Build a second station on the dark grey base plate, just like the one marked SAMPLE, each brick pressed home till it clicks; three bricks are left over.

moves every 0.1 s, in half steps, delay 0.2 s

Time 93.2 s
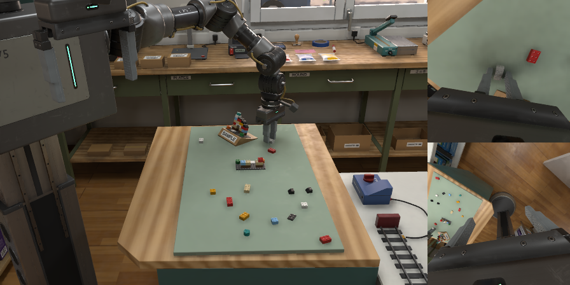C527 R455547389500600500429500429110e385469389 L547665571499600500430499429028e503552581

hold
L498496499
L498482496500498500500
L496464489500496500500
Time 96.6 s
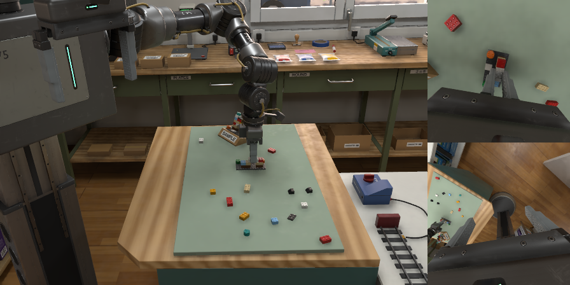C527 R455547389500600500429500429110e385469389 L527660527500600500497500400015e510555574

L500514500499500502500
L499522502
L499528502
hold
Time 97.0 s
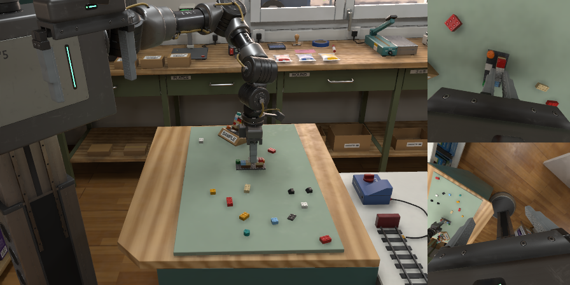C527 R454547389500600500429500429110e385469389 L527660527500600500497500400015e510555574

L499528502499500504500
L499528502498500506500
hold
hold
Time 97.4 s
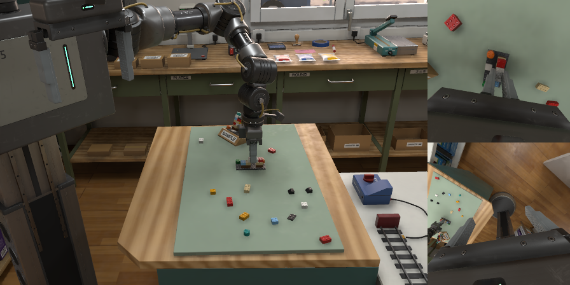C527 R454547389500600500429500429110e385469389 L527660527501600501497501400015e510556573

hold
L500516500499500502500
L500504500
L502502501500500500500
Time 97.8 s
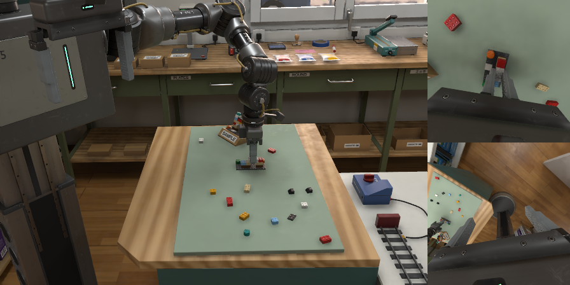C527 R454547389500600500429500429110e385469389 L527660527500600500497500400015e510556574

L503500500
L500502500
L496502499
L497502500
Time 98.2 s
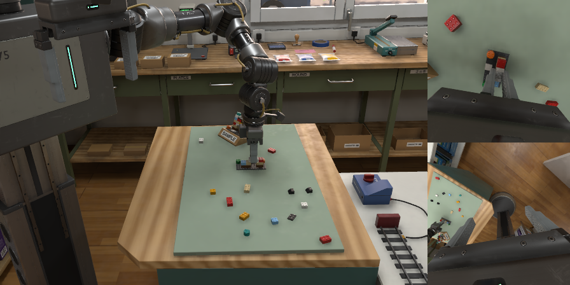C527 R455547389500600500429500429110e385469389 L528660527500600500497500400015e510555574

L502502501
L500502503
L498502503
L499502502
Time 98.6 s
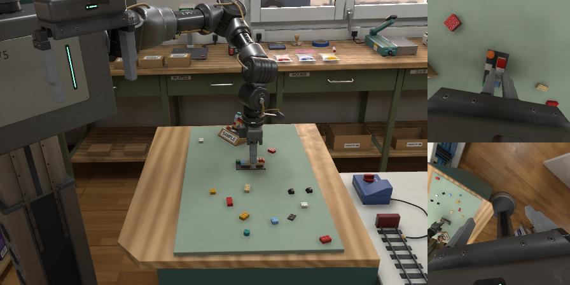C527 R455547389500600500429500429110e385469389 L527660527500600500497500400015e510555574

L502504501
L502508501
L502514501
L500522500
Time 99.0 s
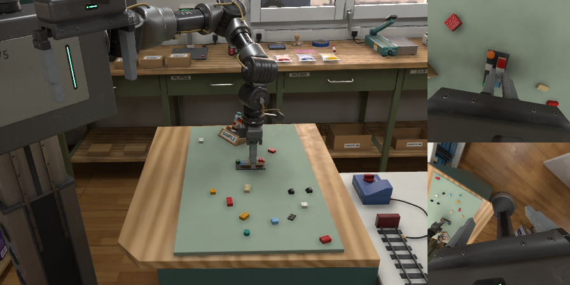C527 R455547389500600500429500429110e385469389 L527660527500600500497500400015e510555574

L500526500500500497500
L500526500497500500500
L500526500495500504500
L502526501498500509500
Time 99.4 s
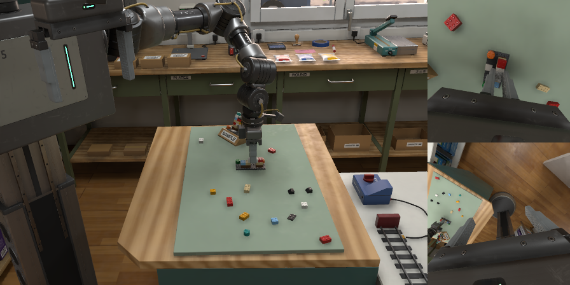C527 R454547389500600500429500429110e385469389 L527661527502600500497500400015e510555574

L502522501502500511500
L502522501505500506500
L502522501504500501500
hold
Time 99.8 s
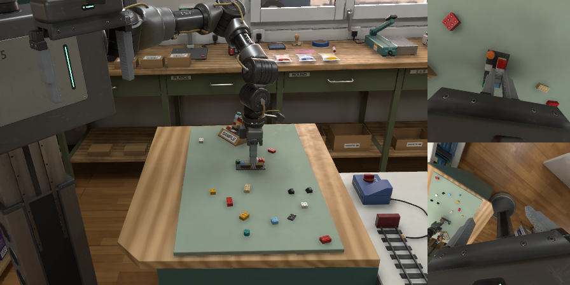C527 R454547389500600500429500429110e385469389 L527661527498600500497500400016e510556573

L502522501498500499500
hold
L502522501497500500500
hold
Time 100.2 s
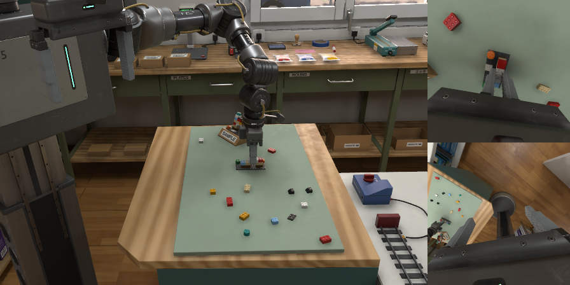C527 R454547389500600500429500429110e385469389 L527661527499600501497501400016e511556573

hold
L500512500500500500500
L500502500500500500514
L500500500500500500506
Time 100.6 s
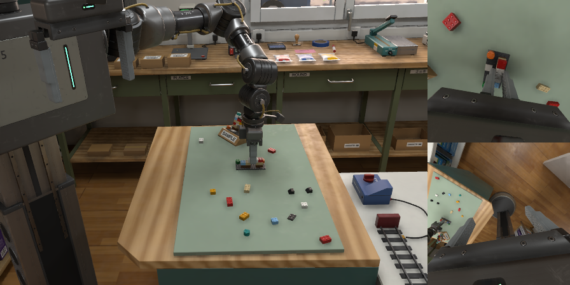C527 R454547389500600500429500429110e385469389 L527661527500600500497500400016e510556573

hold
hold
L497494500
L498484499
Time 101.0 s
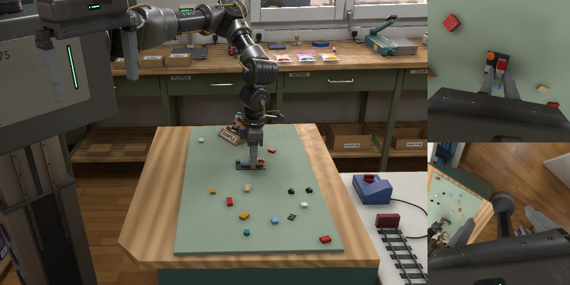C527 R455547389500600500429500429110e385469389 L527661527500600500497500400022e510556574

L502470501500502500506
L507462508500508500500
L513458517500516500500
L524468535500530500500
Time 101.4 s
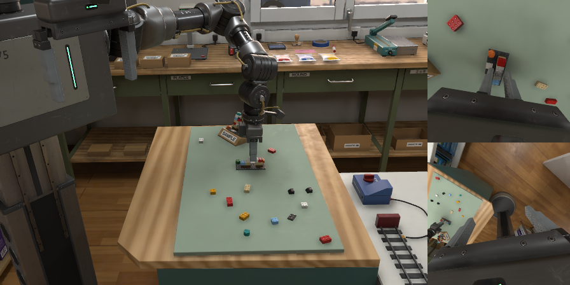C527 R455547389500600500429500429110e385469389 L527657527500600500496500400028e509555575

L536482552500546500500
Re500498500 L552502571500562500500e479498519
L562516581500572500500
L560530577498570499500
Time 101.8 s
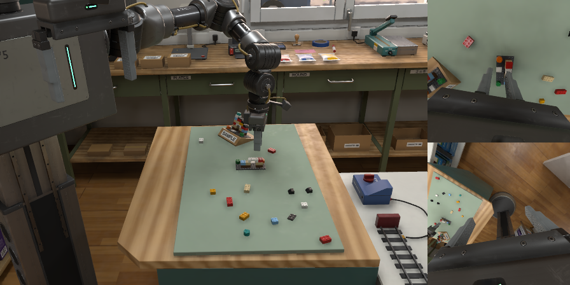C527 R455547389500600500429500429110e385469389 L533652535500600500472500404028e505552579

L547538567501562498500
L534536548501544498500
L521530528501528498500
L510520513
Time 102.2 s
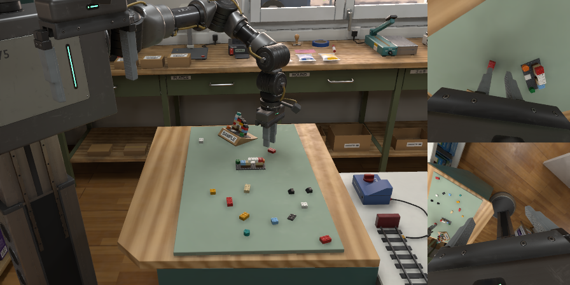C527 R455547389500600500429500429110e385469389 L544658549500600500434500425028e504552580

L502510504
hold
L497500500500500500500
hold
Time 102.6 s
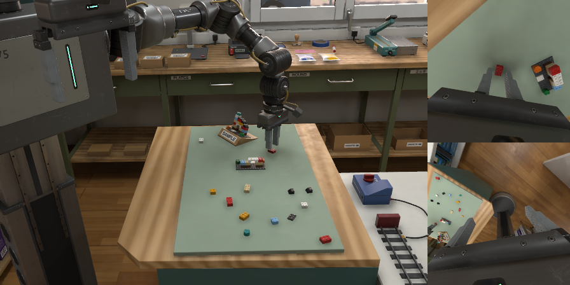C527 R455547389500600500429500429110e385469389 L546661552500600500428500431028e506553578

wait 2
L500508500
L499516502
L497520500500498500500
L498518499
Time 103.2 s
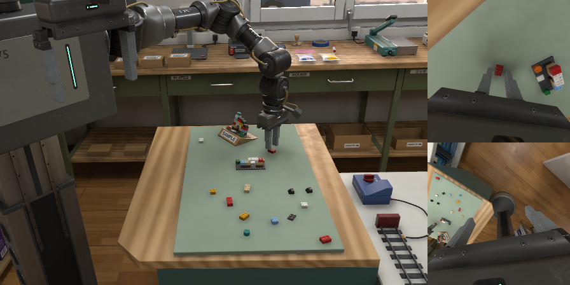C527 R455547389500600500429500429110e385469389 L546662552500600500428500431028e506553578

L500514497
L501508498500500500479
hold
hold
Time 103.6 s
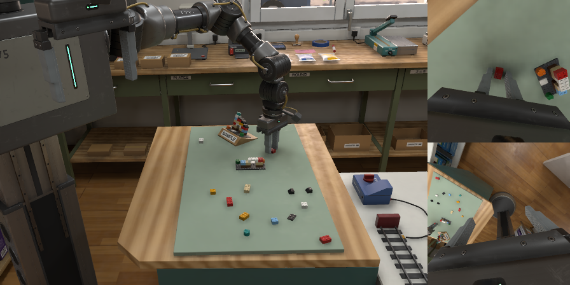C527 R455547389500600500429500429110e385469389 L546666552500600500428500430028e507554577

hold
L497496500
L497480498500498500500
L492460494500494500500
L475444477500480500500
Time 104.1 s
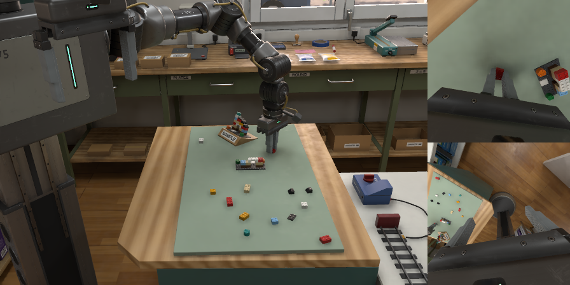C527 R455547389500600500429500429110e385469389 L546666552500600500428500430015e507554577

L456442458500464500500
L433456433500442500500
L415474417500426500500
L410490413502424501500
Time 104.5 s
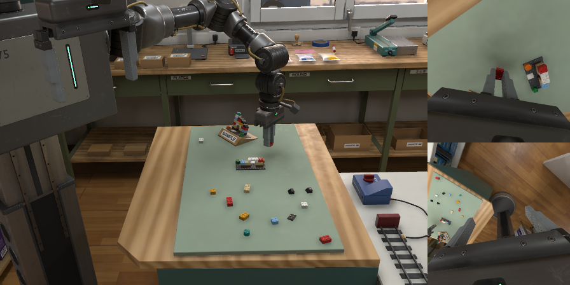C527 R455547389500600500429500429110e385469389 L541657548500600500438500422015e503552581

L418500422500432503500
L440510440499448502500
L460518463499466502500
L480526483499482502500
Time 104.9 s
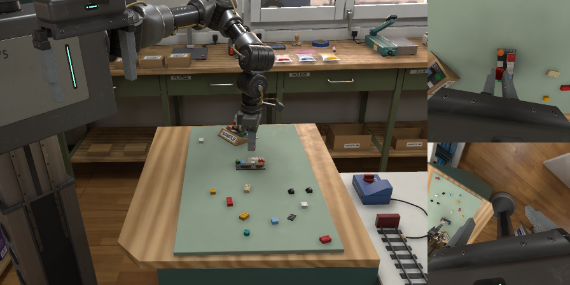C527 R455547389500600500429500429110e385469389 L523653531501600501486501401015e506552579

L492526494
L498520499
L500510500
L500504500
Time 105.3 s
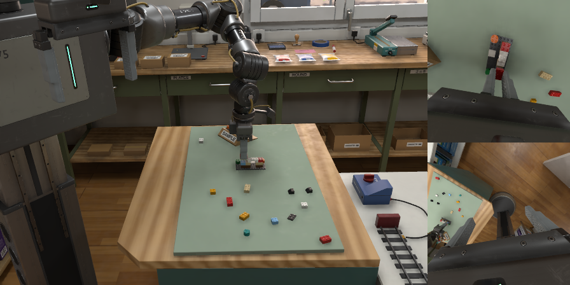C527 R455547389500600500429500429110e385469389 L520657527500600500497500400015e508554576

hold
hold
hold
hold
L504506498
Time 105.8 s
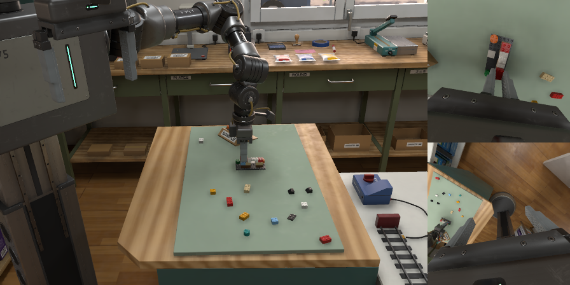C527 R455547389500600500429500429110e385469389 L520659527500600500497500400015e508554576

L507512498
L504510501
L501502506
L502502501
L500502497
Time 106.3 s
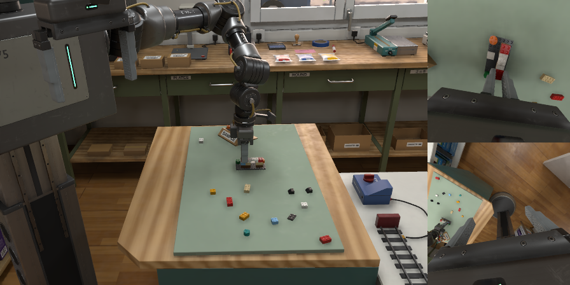C527 R455547389500600500429500429110e385469389 L520660527500600500497500400015e509555575

L498502499
L499502502
L497502500
L497502498
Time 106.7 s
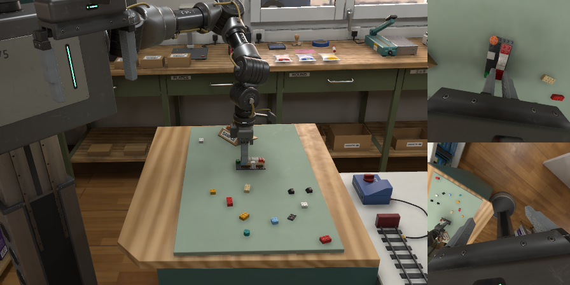C527 R455547389500600500429500429110e385469389 L520660528500600500497500400015e509555575

L498508499
L498514499
L500520500
L500526500
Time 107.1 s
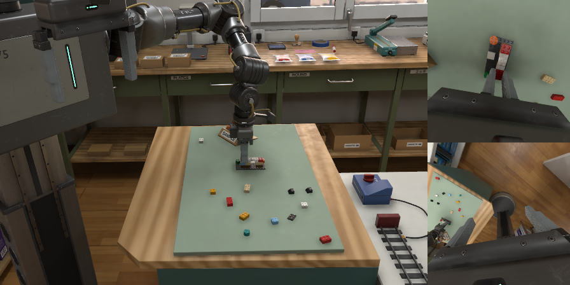C527 R455547389500600500429500429110e385469389 L520660527500600500497500400015e509555575

hold
L500524500499500504500
hold
L500524500499500504500
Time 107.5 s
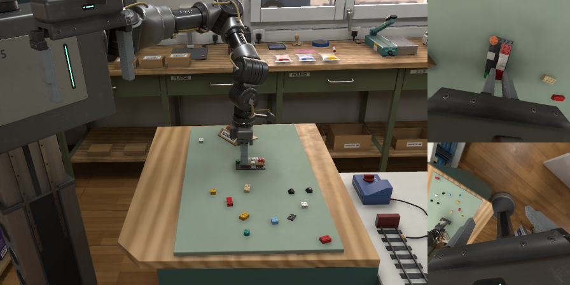C527 R454547389500600500429500429110e385469389 L520661527501600500497500400015e509555575

hold
hold
L500512500499500502500
L500502500500500500515
L500500500500500500507
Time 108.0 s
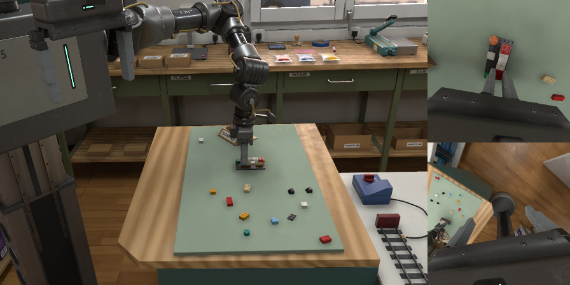C527 R454547389500600500429500429110e385469389 L520661527500600500497500400015e509555575

hold
hold
hold
hold
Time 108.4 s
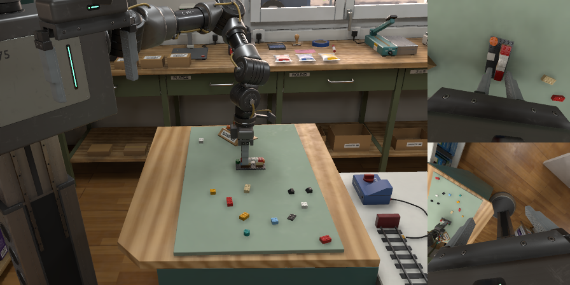C527 R455547389500600500429500429110e385469389 L521661528500600500497500400022e509555575

L500496500
L501478498500498500500
L501458496500494500506
L499456484500482500500
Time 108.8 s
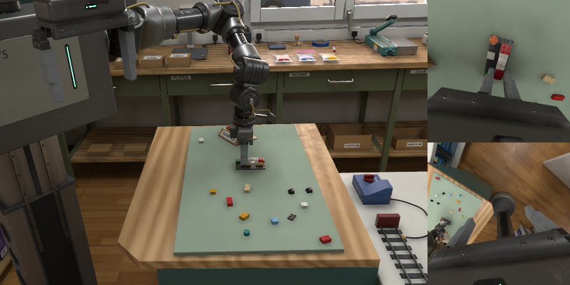C527 R455547389500600500429500429110e385469389 L520660527500600500497500400022e509555575

L499466472501466498500
L498482452500444500500
L501494438500426500500
L501502428502414501500e550520442
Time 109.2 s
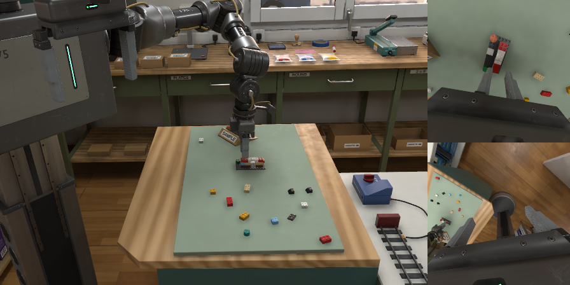C527 R454547389500600500429500429110e385469389 L520652524501600500513500401028e509554575

L500506423502408501500e557516430
L499514420500404500500
L499524424500404500500
L497532433500414500500
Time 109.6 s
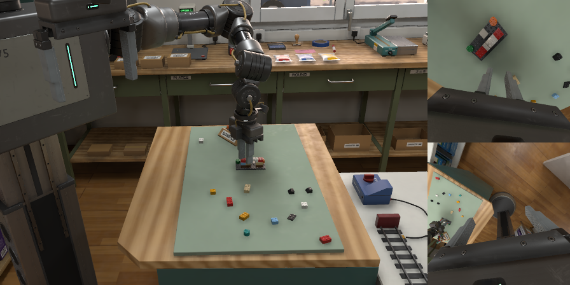C527 R455547389500600500429500429110e385469389 L520653512500600500559500419028e517557566

L499534444500430500500
L500530460500450500500
L499522474499468502500
L500512487500484500500
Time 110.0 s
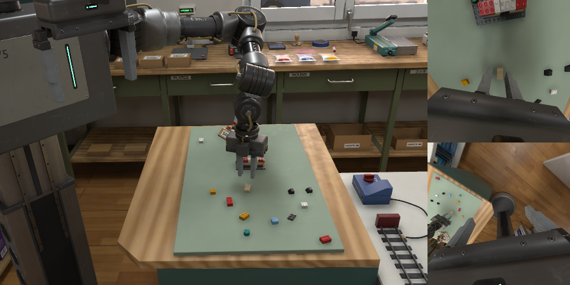C527 R455547389500600500429500429110e385469389 L520658498500600500594500465028e524561552

L498506496
hold
hold
hold
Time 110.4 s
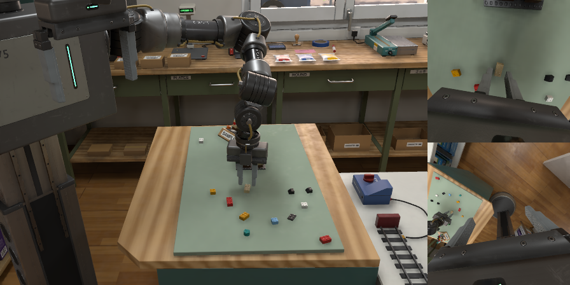C527 R455547389500600500429500429110e385469389 L520661495500600501598500479028e526563548

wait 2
L500508500
L502516501
L502520501500498500500
L500518500
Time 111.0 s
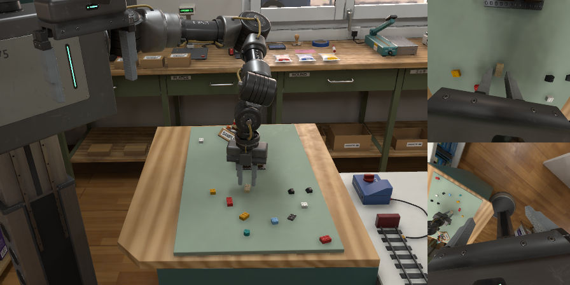C527 R455547389500600500429500429110e385469389 L520662495500600500598500479028e526564548

L500514500
L500508500500500500479
hold
hold
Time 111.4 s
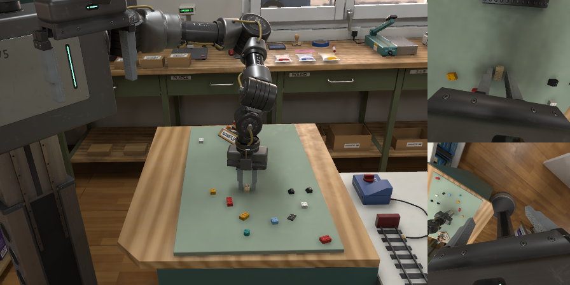C527 R455547389500600500429500429110e385469389 L520665495500600501598500480028e526565547

hold
hold
hold
L500498500
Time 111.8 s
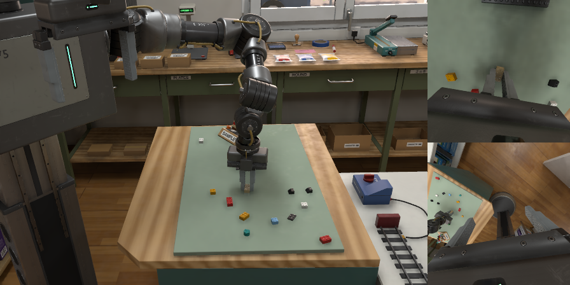C527 R455547389500600500429500429110e385469389 L520666495500600501598500480015e526565547

L499486502500502500500
L501472506500506500500
L504458515498520499500
L510452527500536500500
L515456543500556500500
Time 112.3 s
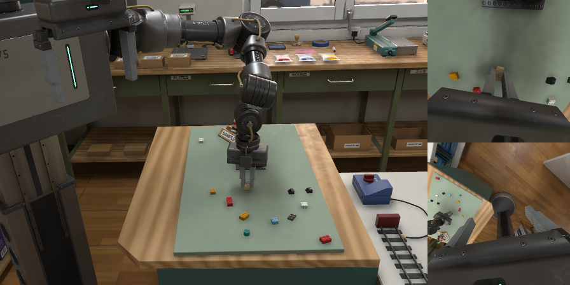C527 R455547389500600500429500429110e385469389 L520662496500600500597500477015e526564548

L520466560500574500500
L525480571500586500500
L526490576500592500500
L525496578500594500500
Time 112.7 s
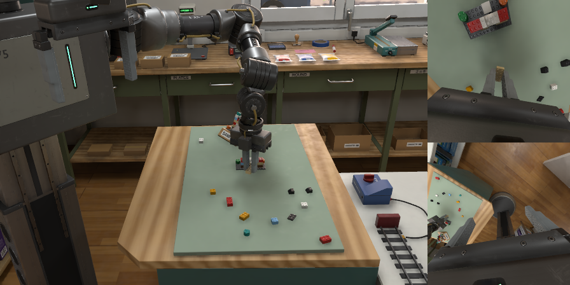C527 R455547389500600500429500429110e385469389 L523654505500600500580500440015e522559558

L524498575500596500500
L523500567500586500500
L518500556501570498500
L514504538500550497500
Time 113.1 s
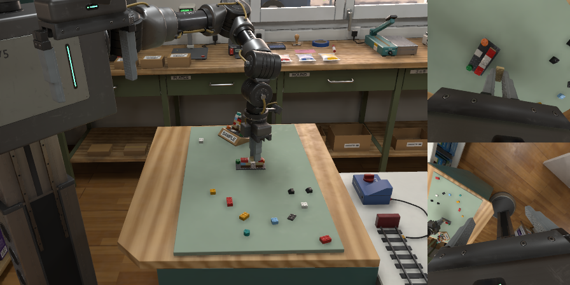C527 R455547389500600500429500429110e385469389 L529654520500600500529500404015e514556570

L508508523500532500500
L503512512500516500500
L502512504
L500510500
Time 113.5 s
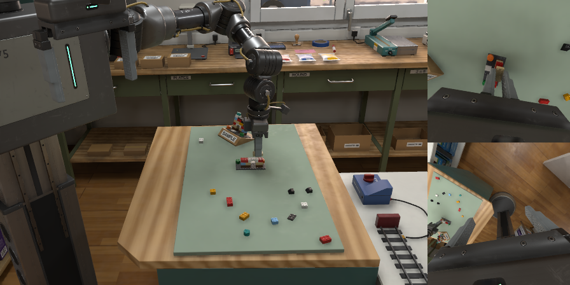C527 R455547389500600500429500429110e385469389 L531655527500600500498500400015e510554574

hold
L498502499
hold
hold
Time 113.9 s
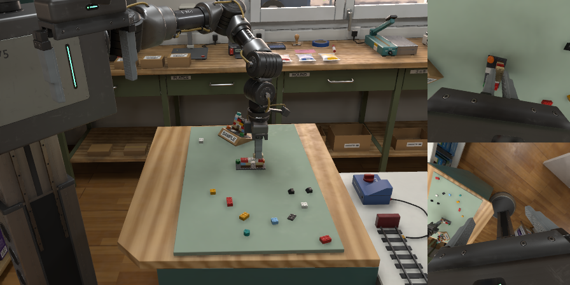C527 R455547389500600500429500429110e385469389 L531656527500600500497500400015e510554574

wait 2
L501506498
L503510500500502500500
L498508499
L496502499
L499502502
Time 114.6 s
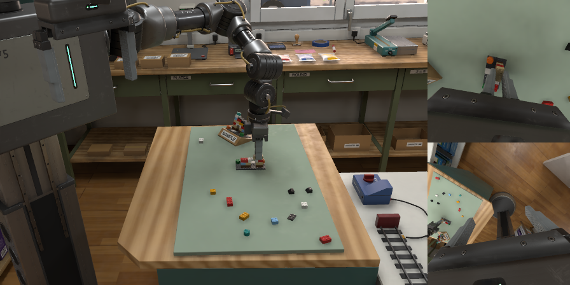C527 R455547389500600500429500429110e385469389 L531657527500600500496500400015e510555573

L505502504
L502502504
L496502502
L498502503
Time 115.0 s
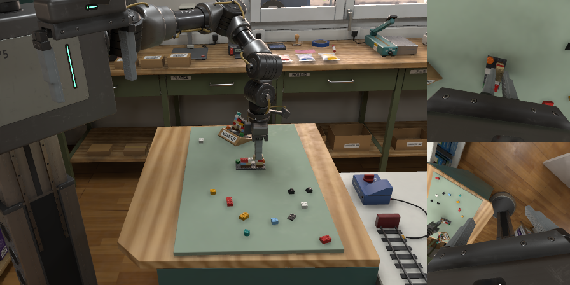C527 R455547389500600500429500429110e385469389 L531658527500600500496500400015e510555574

L503502502
L502508501
L500512500
L498520499
